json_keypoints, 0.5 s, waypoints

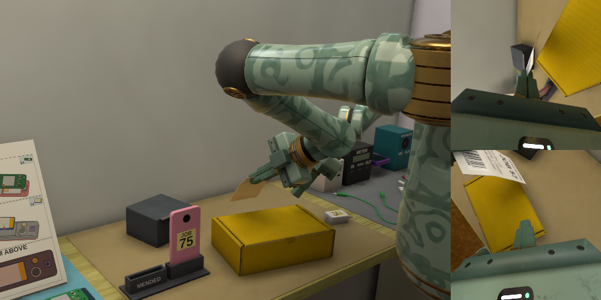R 458 -74 123, 35 45 -82, 80 -61 1, 0. L 480 59 184, 78 19 -60, -63 21 -75, 0. Base. Camera -198 879 577, 66 -69 -30, -72 -69 4
{"right": {"points": [415.8, -127.6, 222.0, 450.0, -67.5, 123.4, 465.9, -79.7, 123.5]}, "left": {"points": [386.7, 36.7, 256.3, 473.8, 61.4, 176.8, 486.6, 57.2, 192.1]}, "base": [0.0, 0.0, 0.000]}

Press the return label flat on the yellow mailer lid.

{"right": {"points": [420.3, -119.5, 222.6, 454.5, -59.6, 124.0, 470.4, -71.7, 124.1]}, "left": {"points": [348.1, 19.2, 252.3, 438.5, 37.2, 174.9, 450.4, 32.2, 190.3]}, "base": [0.1, 0.1, 0.000]}
